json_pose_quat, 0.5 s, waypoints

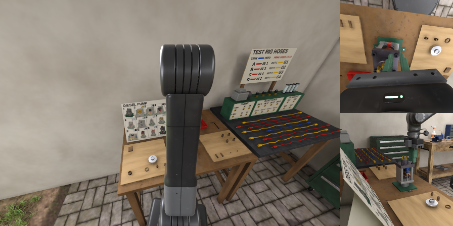R 448 -21 171, 0 0 -100, -54 84 0, 19. Base. Camera -81 11 700, 83 11 -55, 13 -99 0
{"arm": {"position": [0.448, -0.021, 0.171], "rotation": [0.001, 0.282, -0.959, -0.001], "gripper": 0.019}, "base": [0.000, 0.000, 0.000]}

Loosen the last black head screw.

{"arm": {"position": [0.448, -0.021, 0.160], "rotation": [-0.001, 0.276, -0.961, 0.000], "gripper": 0.000}}
